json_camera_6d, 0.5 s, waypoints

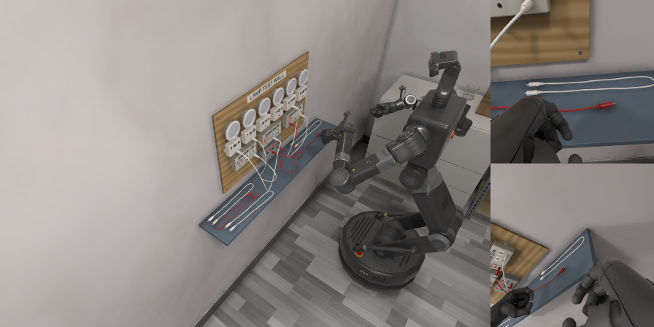R 762 -291 1938, -69 55 -46, -65 -19 74, 9, tips 18 30 107, 18 64 108, 7 43 74, -10 41 66, -22 39 60. L 484 -140 1891, 32 34 89, 91 17 -39, 9, tips 18 -30 107, 18 -64 107, 7 -44 74, -10 -40 66, -21 -39 59. Base. Camera 2149, -5 -73 -68
{"right": {"position": [0.762, -0.291, 1.938], "rotation": [-0.320, -0.811, -0.490, -0.646, -0.191, 0.739], "gripper": 0.009, "thumb": [0.018, 0.030, 0.107], "index": [0.018, 0.064, 0.108], "middle": [0.007, 0.043, 0.074], "ring": [-0.010, 0.041, 0.066], "little": [-0.022, 0.039, 0.060]}, "left": {"position": [0.484, -0.140, 1.891], "rotation": [0.278, -0.926, 0.256, 0.907, 0.166, -0.386], "gripper": 0.009, "thumb": [0.018, -0.030, 0.107], "index": [0.018, -0.064, 0.107], "middle": [0.007, -0.044, 0.074], "ring": [-0.010, -0.040, 0.066], "little": [-0.021, -0.039, 0.059]}, "base": [0.000, 0.000, 0.000]}

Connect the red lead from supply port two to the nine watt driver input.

{"right": {"position": [0.762, -0.291, 1.939], "rotation": [-0.320, -0.811, -0.490, -0.647, -0.192, 0.738], "gripper": 0.009, "thumb": [0.018, 0.030, 0.106], "index": [0.018, 0.064, 0.108], "middle": [0.007, 0.043, 0.073], "ring": [-0.010, 0.041, 0.065], "little": [-0.021, 0.039, 0.059]}, "left": {"position": [0.437, -0.179, 1.987], "rotation": [0.464, -0.848, 0.256, 0.843, 0.333, -0.422], "gripper": 0.009, "thumb": [0.018, -0.030, 0.107], "index": [0.018, -0.064, 0.107], "middle": [0.007, -0.044, 0.075], "ring": [-0.010, -0.040, 0.066], "little": [-0.021, -0.039, 0.059]}, "base": [0.000, 0.000, 0.000]}
